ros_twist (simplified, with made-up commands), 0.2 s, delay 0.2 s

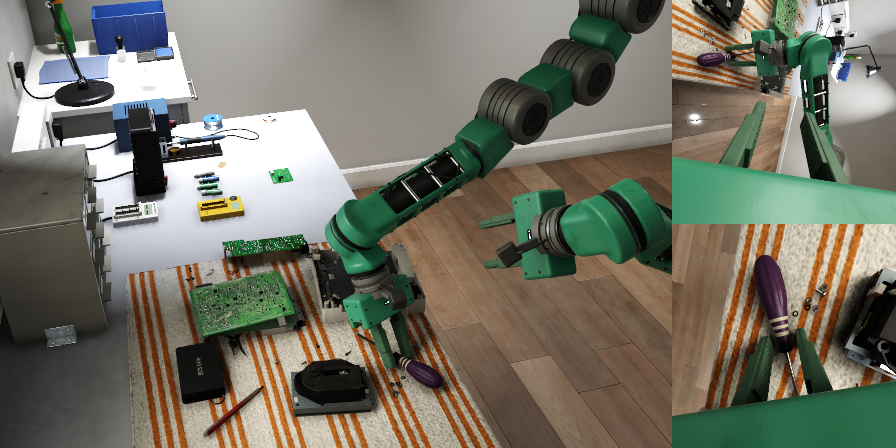R 536 94 4, -20 40 -89, 89 45 0, 30. L 441 187 284, 31 -77 -56, -4 -60 80, 46. Camera 870 1030 893, -20 -83 -53, -97 25 -2

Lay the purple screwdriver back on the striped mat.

right_twist: {linear: {x: 0.022, y: -0.032, z: 0.076}, angular: {x: 0.00, y: 0.00, z: 0.00}}
right_gripper: {position: 0.060}
left_twist: {linear: {x: 0.000, y: 0.000, z: 0.000}, angular: {x: 0.00, y: 0.00, z: 0.00}}
left_gripper: {position: 0.046}
